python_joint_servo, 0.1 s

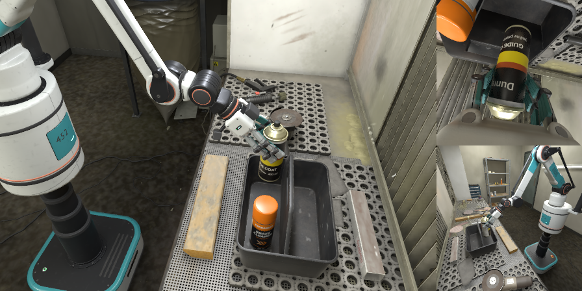R joints 4 52 152 5 41 -6, 834 -43 274, 76 0 -65, 0 100 0, 66. Torso joints 294. Camera 793 -729 866, -13 74 -66, 99 17 0
arm.servo_j([0.072, 0.905, 2.646, 0.090, 0.710, -0.112])
arm.gripper.move(0.066)
torso.move(0.294)

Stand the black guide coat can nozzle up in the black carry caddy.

arm.servo_j([0.073, 0.924, 2.665, 0.091, 0.709, -0.113])
arm.gripper.move(0.056)
